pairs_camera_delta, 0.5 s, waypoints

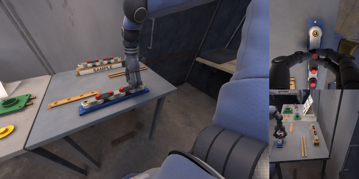R -17 -21 522, -1 83 56, 44 51 -74, 9, tips 0 -17 159, 15 14 160, -15 13 160. Base. Camera 384, 0 -77 -64

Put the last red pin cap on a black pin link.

position x=+0 y=+0 z=+0 grip=+13 thumb thumb_x=+0 thumb_y=-6 thumb_z=+0 index index_x=+0 index_y=+8 index_z=+0 middle middle_x=+0 middle_y=+9 middle_z=+0 | base forward=+0 left=+0 turn_left=+0.0
